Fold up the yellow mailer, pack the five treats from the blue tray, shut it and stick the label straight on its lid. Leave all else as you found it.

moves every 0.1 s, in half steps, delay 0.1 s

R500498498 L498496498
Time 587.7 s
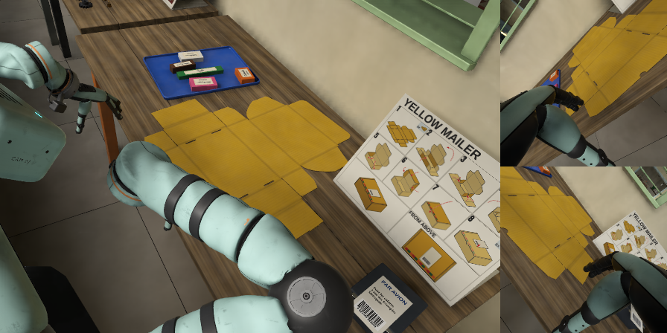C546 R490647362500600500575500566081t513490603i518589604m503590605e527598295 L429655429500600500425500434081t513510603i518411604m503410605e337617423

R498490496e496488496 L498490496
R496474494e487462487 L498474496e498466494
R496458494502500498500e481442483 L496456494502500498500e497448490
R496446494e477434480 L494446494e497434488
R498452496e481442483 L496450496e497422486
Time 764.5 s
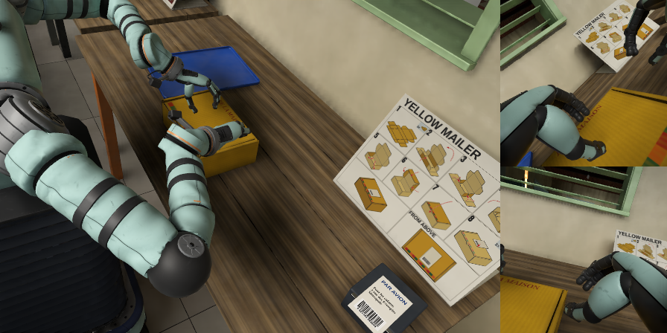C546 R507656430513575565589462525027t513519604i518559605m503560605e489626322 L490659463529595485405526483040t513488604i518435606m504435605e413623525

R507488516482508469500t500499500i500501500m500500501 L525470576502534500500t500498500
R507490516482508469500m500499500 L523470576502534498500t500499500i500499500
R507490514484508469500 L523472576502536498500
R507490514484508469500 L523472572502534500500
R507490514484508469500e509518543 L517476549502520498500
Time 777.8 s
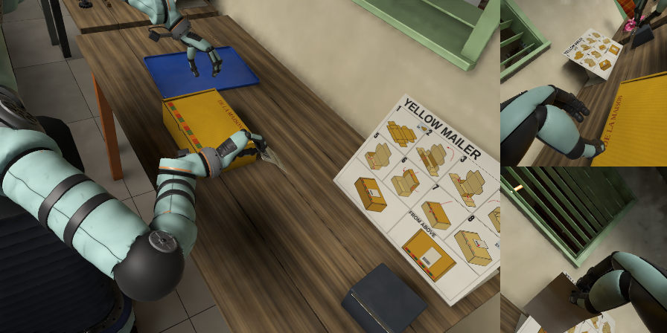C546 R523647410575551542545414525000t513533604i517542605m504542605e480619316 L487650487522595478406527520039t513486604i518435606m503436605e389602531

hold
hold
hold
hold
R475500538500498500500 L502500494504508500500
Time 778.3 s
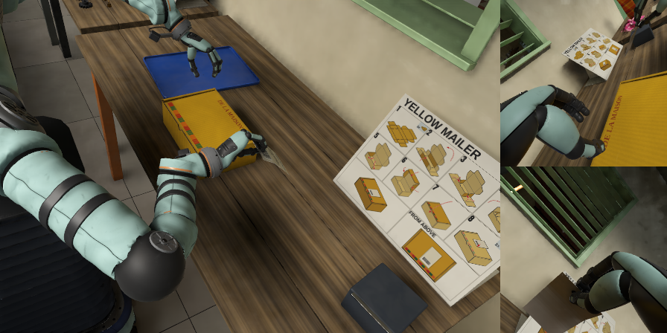C546 R523647411575551542545414525000t513533604i517542605m504542605e480619316 L487650487522595478406527520039t513486604i518435606m503436605e389602531

R455504581500496500500 L509504489510518501500
R450506597500496500500e527562582 L513506489512522501500
R448504595500496500500e522554588 L511506491512522501500
R446504595500494500500e514552591 L509506489510520501500
R446504593500494500500e506550593 L509504489510520501500
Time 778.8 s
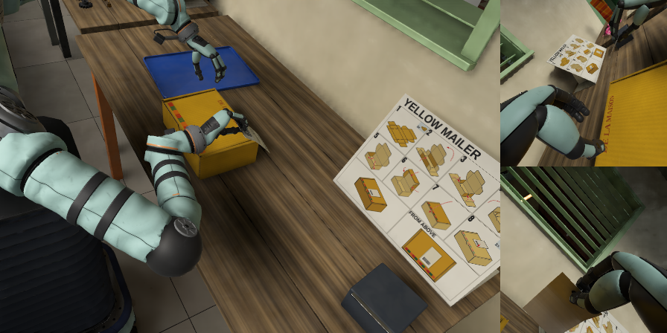C546 R510649435573552545544414527000t513533604i517542605m504542605e485635337 L490653485518597484411523540039t513486604i518435606m503436605e395604529

R448504593500494500500e500546596 L511504487512520503500
R448504593500494500500e496538598 L511504487512520503500
R448504593500494500500e490532598 L511504489512522501500
R448506585e484526589 L511506489512522501500
R451518539500496500500 L509506489512520501500
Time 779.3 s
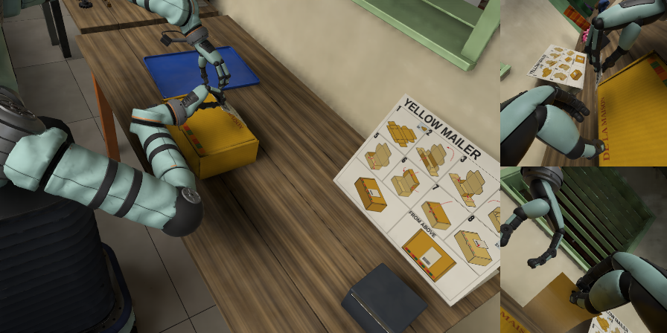C546 R497651459571552548543414529000t513533604i517542605m504542605e484644359 L493655482514599491420516558039t513486604i518435606m503436605e401606526

R456530493 L509504487512520501500
R464540474 L511504485512520501500
R470544474 L513504485512520501500
R477544482 L511506487512520501500
R483542489e488516495 L511506489510520501500
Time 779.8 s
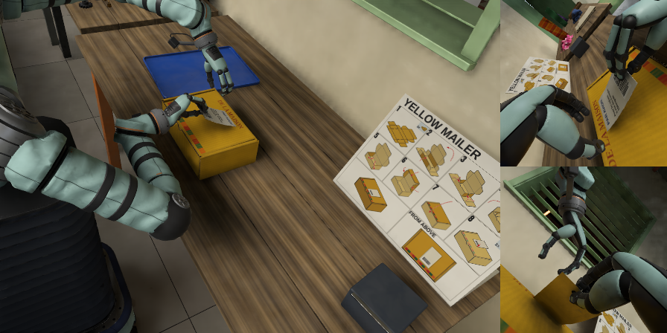C546 R486663458571551549542414529000t513533604i517542605m504542605e477654362 L497657479511599501434507575039t513486604i518435606m503436605e409609519

R488536493e492510499 L511506489510520501500
R492526495e492508499 L509504489512520501500
R496512496e496504500 L505500492508512501500
R496502496
hold
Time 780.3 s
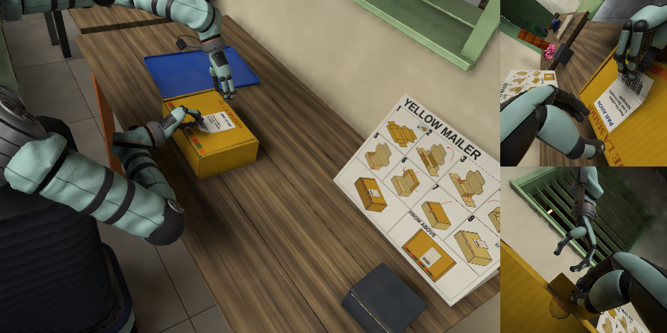C546 R485670457571551549542414529000t514533604i517542605m504542605e475656361 L500659477511599506445501584039t513486604i518435606m503436605e414610515

hold
L505516478
L513532457
L515538451
Ri500497498 L515538455
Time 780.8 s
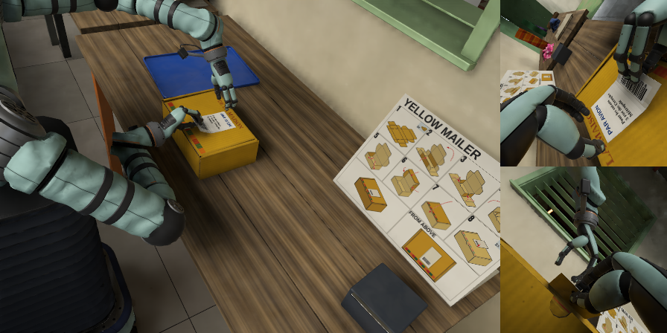C546 R484670457571552549542414529000t514533604i517542605m504542605e475656361 L502664472511599506445501584039t513486604i518435606m503436605e416612512

L506532470
L499526488
L496518496
L496512498
L496508500
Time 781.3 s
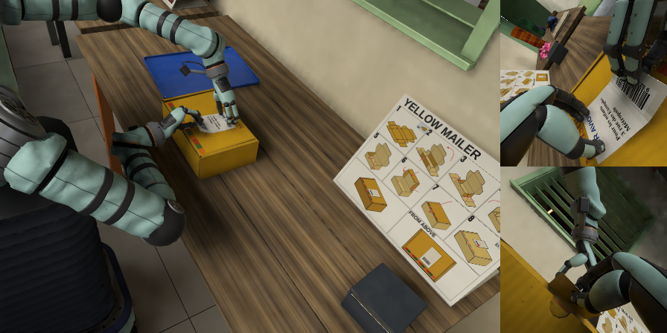C546 R484670457571552549542414529000t514533604i518543604m504542605e475656361 L503672467511599506445501583039t513487604i518435605m503436605e419617508

Lt500499500
hold
Li500501500
Rt500505498i500498499
R500496500t500502500i500499500m500499500 Li501501500
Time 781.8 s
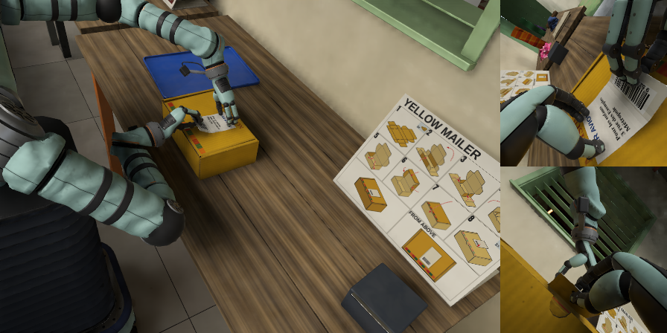C546 R484670456571552549542414529000t514533604i518543604m504542605e475656361 L503672467511599506445501583039t512486604i517435605m503436605e419617507

Rt500499500i500501500m500501500
Rt500499500i500501500m500502500
Rt500498500i500502500m500502500
Rt500497500i500503500m500503500
Rt500494500i500506500m500507500 Lt500498500
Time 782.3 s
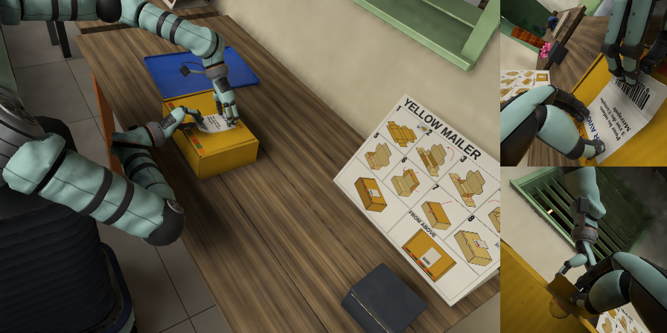C546 R484669457571552549542414529000t514531604i518544604m504544605e475656361 L503672467511599506445501583039t513487604i518435605m503436605e419617507

Rt499493500i500507500m500508500
Rt499493500i500506501
Rt499494500
R500496498500500502500t499496500
R502494500491500513500
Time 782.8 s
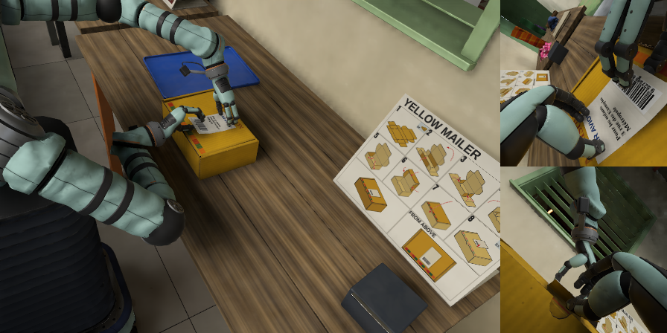C546 R485669457570552549543414529016t513523604i518552605m504552605e475656361 L503672467511599506445501583039t513486604i518435605m503436605e419617507

R504494502482500525500t498499500
R504492502480500529500e510488505
R504492502480500529500t498500500e510486507
R500492500480500529500t498501500e508490507 Lt500498500
R494494496482500527500t499502500e504496506
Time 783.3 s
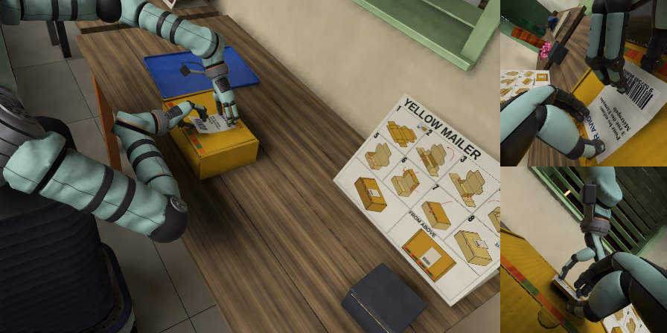C546 R485669457554576537563435543017t512522604i518552605m504552605e477653362 L503672467511599506445501583039t513486604i518435605m503436605e419617507

R485496489487500521500t500504500 Li501502500
R477494486489500515500t501503500 Lt500497500
R483496489493500508500
R494498496 Li500502500
hold
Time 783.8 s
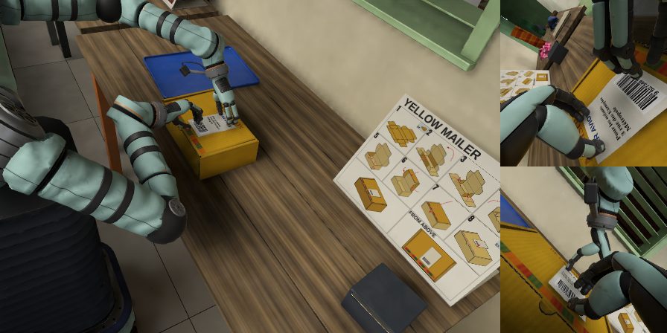C546 R481669454544585530570447548014t512526604i518552605m504552605e476655362 L503672467511599506445501583039t513486604i518435605m503436605e419617507

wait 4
R500500500
Lt501497500
R500498500
hold
hold
R497476486 L496494500
